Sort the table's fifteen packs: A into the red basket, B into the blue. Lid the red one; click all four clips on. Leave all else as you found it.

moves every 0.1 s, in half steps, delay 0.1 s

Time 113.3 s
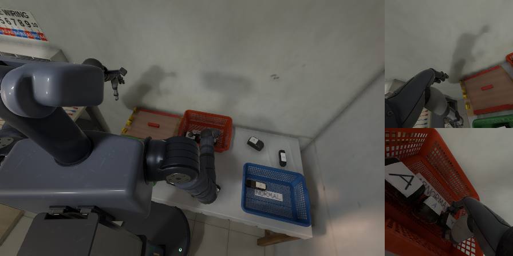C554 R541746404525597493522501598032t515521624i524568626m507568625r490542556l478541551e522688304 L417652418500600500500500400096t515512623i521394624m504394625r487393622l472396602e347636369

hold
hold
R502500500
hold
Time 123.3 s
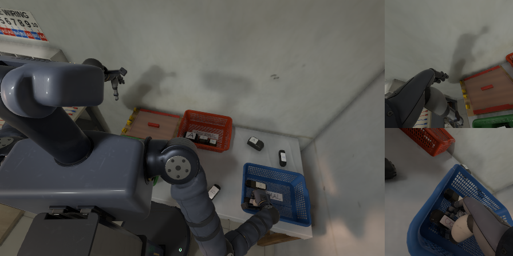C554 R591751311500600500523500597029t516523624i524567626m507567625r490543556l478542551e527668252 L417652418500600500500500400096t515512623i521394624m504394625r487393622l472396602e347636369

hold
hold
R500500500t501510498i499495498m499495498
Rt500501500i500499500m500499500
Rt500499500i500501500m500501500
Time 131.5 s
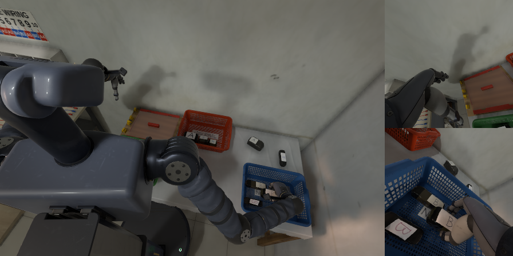C554 R615745319499600499523501597038t515517624i524570625m506570625r490542556l478542551e543670269 L417652418500600500500500400096t515512623i521394624m504394625r487393622l472396602e347636369

R500514500
hold
hold
hold
R498500498t500510499i500496500m500495499
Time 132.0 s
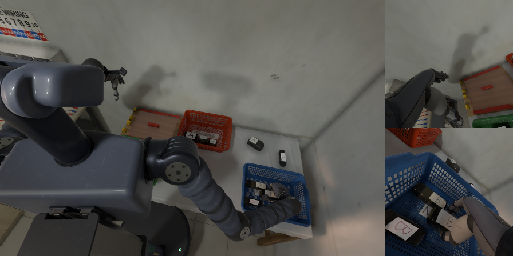C554 R615748319500600499523501597038t515517624i524570625m506570625r490542556l478542551e544671271 L417652418500600500500500400096t515512623i521394624m504394625r487393622l472396602e347636369

Rt500499500i500499500m500499500
R500500500t500499500i500501500m500501500
Rt500498500i500503500m500503500
Rt500497500i500504500m500504500
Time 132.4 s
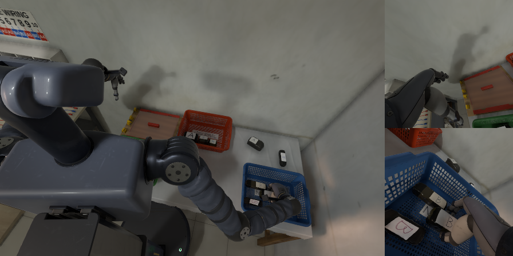C554 R615748319500600499523501597042t515514625i524572625m507571626r490542556l478542551e544671271 L417652418500600500500500400096t515512623i521394624m504394625r487393622l472396602e347636369

R500496500t500493500i500509500m500511500r500499502l500499501
R500478500t500487500i500516500m500518500r501497503l501498505
R498456498i500516500m500517500r500499506l500499504
R494434499r500500504l501498504
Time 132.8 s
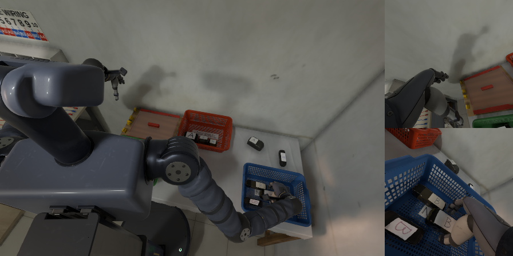C554 R615745319500600499523501597065t515505625i524585626m507586626r490540559l478540554e543670270 L417652418500600500500500400096t515512623i521394624m504394625r487393622l472396602e347636369

R486420501t500498500r500499503l501499504
R466414505500502502500r500500502l501499504
R445416509501502504500r500500502
R419438512501504506500r500500502
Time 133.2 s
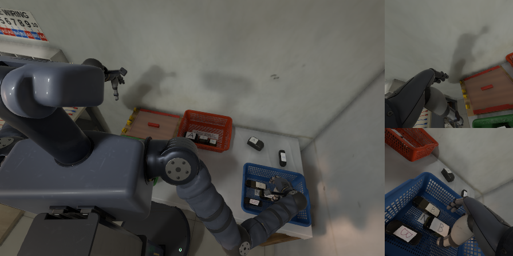C554 R610728320500600499523501597076t515501625i524592626m507592626r490540563l479539558e541666260 L417652418500600500500500400096t515512623i521394624m504394625r487393622l472396602e347636369

R403464513502504508500r500500502
R392486511504504509500r500500502
R390496510504506509500
R387500508504506511500
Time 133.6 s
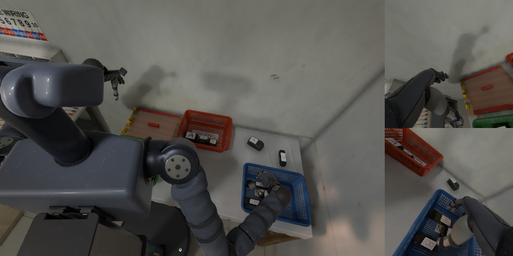C554 R588721322495600501527501596076t515501625i524592626m507592626r490540566l479539559e529665249 L417652418500600500501500400096t515512623i521394624m504394625r487393622l472396602e347636369

R389500506504506511500
R391500503502506512500e417506482
R390500501502506510500
R390502501504506509500
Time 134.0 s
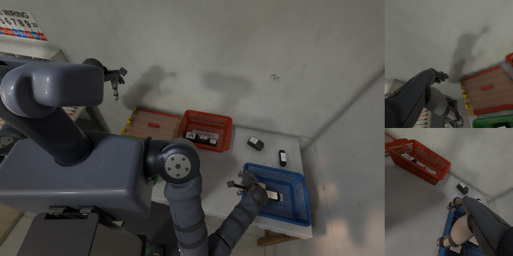C554 R564721324487599503531501595076t515501625i524592626m507592626r490540566l479539559e511667244 L417652418500600500500500400096t515512623i521394624m504394625r487393622l472396602e347636369

R389502498504506509500e434470464
R389502498504504509500e455446450
R391506495504504509500e467438449
R393514495504506509500e471442459
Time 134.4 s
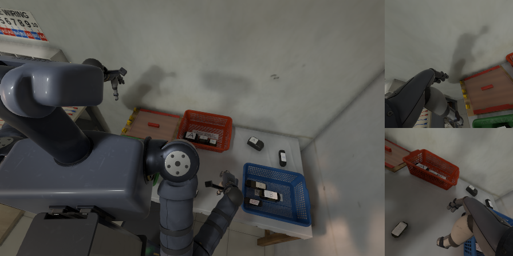C554 R540721324482598506535500594076t515501625i524592626m507592626r490540566l479539559e496661237 L417652418500600500500500400096t515512623i521394624m504394625r487393622l472396602e347636369

R395524496504506509500e477450468
R408538498e492464479
R426552496501502504500e508480488
R453558497501500504500e524496497
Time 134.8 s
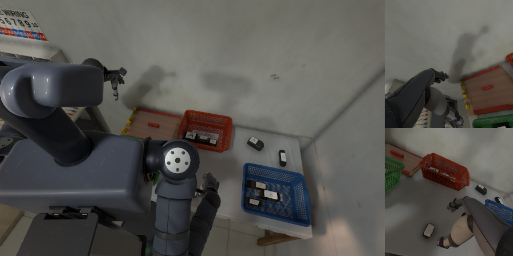C554 R519728323477597509538500592076t515501625i524592626m507592626r490540566l479539559e491651230 L417652418500600500500500400096t515512623i521394624m504394625r487393622l472396602e347636369

R473556497e533506504
R487548498e536508505
R494536499e524510506
R498518500
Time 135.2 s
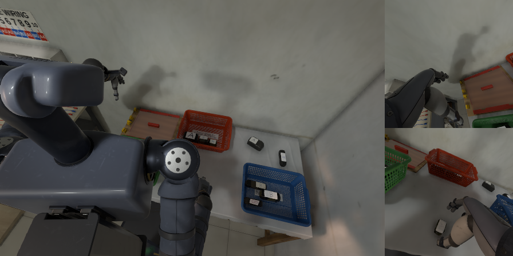C554 R513739323476597509538500592076t515501625i524592626m507592626r490540566l479539559e497651230 L417652418500600500500500400096t515512623i521394624m504394625r487393622l472396602e347636369

R500506500
hold
hold
hold
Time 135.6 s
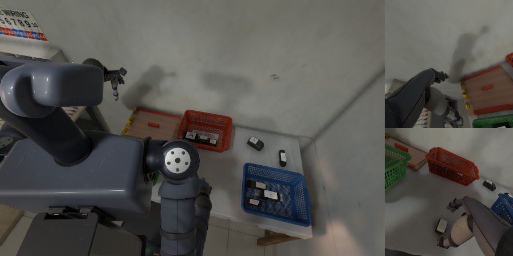C554 R513740323476597509538501592076t515501625i524592626m507592626r490540566l479539559e498652230 L417652418500600500500500400096t515512623i521394624m504394625r487393622l472396602e347636369

R500516500t500504500i500496500m500496500
R498532500
R496542501
R496540501m500499499
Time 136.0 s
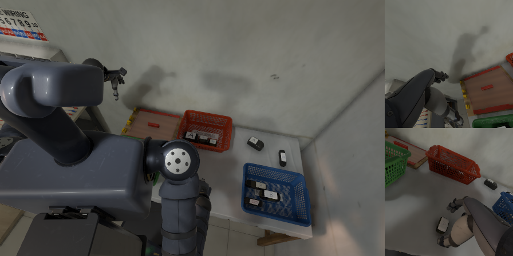C554 R513745323476597509538500592070t515504625i524588626m507589626r490540566l479539559e499654231 L417652418500600500500500400096t515512623i521394624m504394625r487393622l472396602e347636369

R498532500t500507500i499497500m500496499r500501499l500501499
R500524500t500501500i500499500m500499500r500501500l500501500
Rt500508500i500496500m500496500r500500499l500500499
Rt500498500i500502500m500502500r500500501l500500501
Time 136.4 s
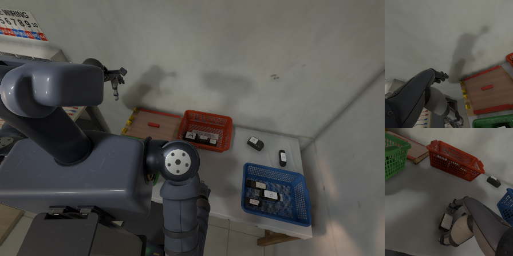C554 R513751323476597509538501593064t515508625i524586626m507587625r490541565l479539559e501657234 L417652418500600500500500400096t515512623i521394624m504394625r487393622l472396602e347636369

Ri500502500
hold
Rt500503500i500496500m500495500
Rt500510500i500489500m500488500
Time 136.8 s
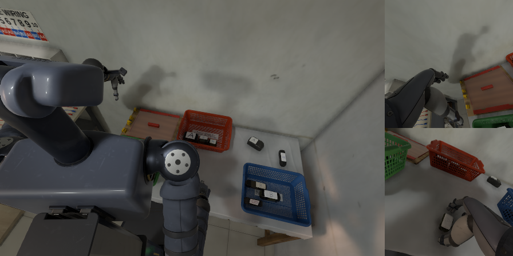C554 R513751323476597509538501593066t515507625i524588626m507588625r490540566l478539560e501657234 L417652418500600500500500400096t515512623i521394624m504394625r487393622l472396602e347636369

Rt500510500i500489500m500488500
Rt500510500i500488500m500488500
Rt500509500i500494500m500495500
Rt500503500i500495500m500499500
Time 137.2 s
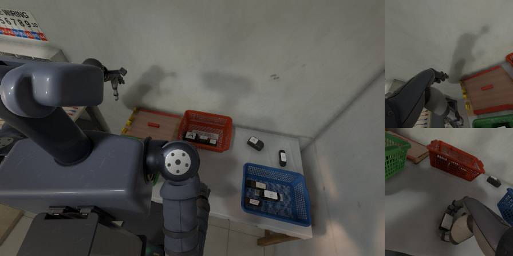C554 R513751323476597509538501593042t515517625i524574626m507574625r490540566l478539560e500657234 L417652418500600500500500400096t515512623i521394624m504394625r487393622l472396602e347636369

Rt500504499i500498499m500498499r500500499
R500502500t501510497i499494498m499494498r500500497l501500497
Rt501516496i499492498m499491497
Rm500492498r500500497
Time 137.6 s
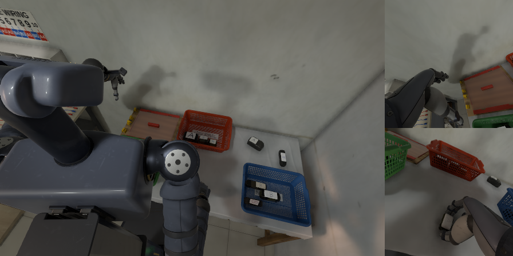C554 R513751323476597509538501592040t515518624i524573625m506573625r490540564l479539558e500657234 L417652418500600500500500400096t515512623i521394624m504394625r487393622l472396602e347636369

Rt501517497i499491499m500491498r500500497l501500498
Rl500500498
Rr500500497l500500498
R500496500m500492498r500500497l500500498
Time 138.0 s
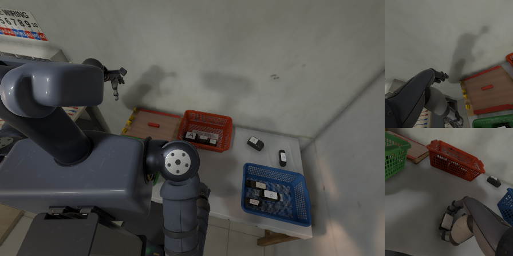C554 R513751323476597509538500592039t515519624i524572625m506572625r490540561l479539555e501657234 L417652418500600500500500400096t515512623i521394624m504394625r487393622l472396602e347636369

R500478500
R500458500r500501497l500501498
R498436502
R498420511e486470480
